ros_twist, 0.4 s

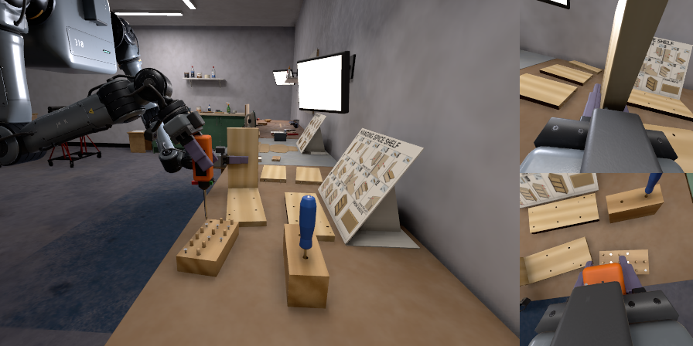R 477 -258 1077, 57 -3 -82, -5 -100 0, 46. L 547 116 998, 100 9 -2, 9 -100 0, 22. Base. Camera 596 -861 1227, 1 96 -28, 100 0 2

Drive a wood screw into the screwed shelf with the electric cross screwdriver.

right_twist: {linear: {x: 0.003, y: 0.002, z: -0.010}, angular: {x: 0.00, y: 0.00, z: 0.00}}
right_gripper: {position: 0.036}
left_twist: {linear: {x: 0.000, y: 0.000, z: 0.000}, angular: {x: 0.00, y: 0.00, z: 0.00}}
left_gripper: {position: 0.000}
cmd_vel: {linear: {x: 0.000, y: 0.000}, angular: {z: 0.000}}
